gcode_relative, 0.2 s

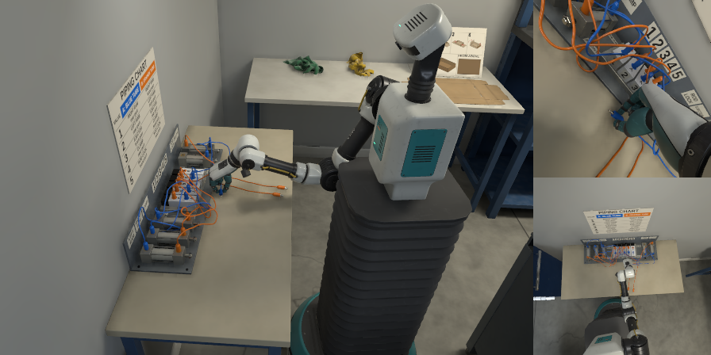R 551 -233 876, 2 -14 -99, 100 8 1, 3, tips 15 34 125, 15 60 127, 6 44 74, -10 40 66, -22 39 60. Base. Camera 467 962 1864, -6 -79 -61, -100 6 2

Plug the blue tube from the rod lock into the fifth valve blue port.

G91 G1 X-0.1 Y0.3 Z-0.3 A0.0 B0.0 C0.0 S0.0
M100 (thumb) 1.1 6.7 -3.6
M100 (index) 1.1 -6.9 -4.3
M100 (middle) 0.1 0.1 -2.1
M100 (ring) 0.0 0.0 -2.1
M100 (little) 0.4 0.0 -1.0
